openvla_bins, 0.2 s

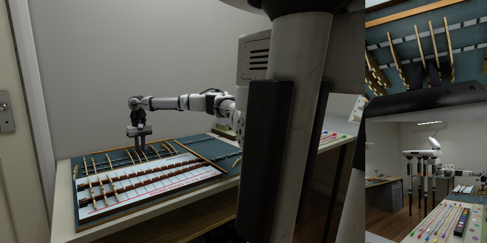R -201 135 935, 1 97 23, -86 12 -49, 16. Base. Camera 388, 0 -97 -24

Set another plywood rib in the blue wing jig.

128 128 128 128 128 128 0 128 128 128
